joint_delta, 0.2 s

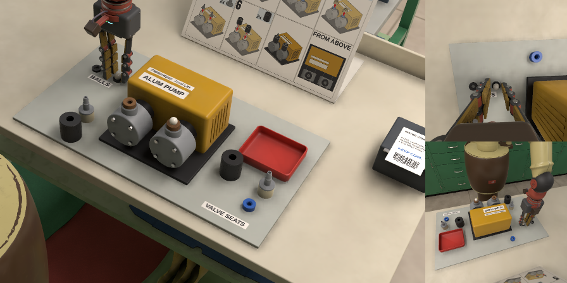R joints -9 31 36 80 0 33 6, 625 94 834, 0 0 -100, 5 -100 0, 28. Torso joints 270. Camera -322 -680 1880, 61 33 -72, 55 -83 9

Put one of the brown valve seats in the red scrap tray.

R502468493519499521498510
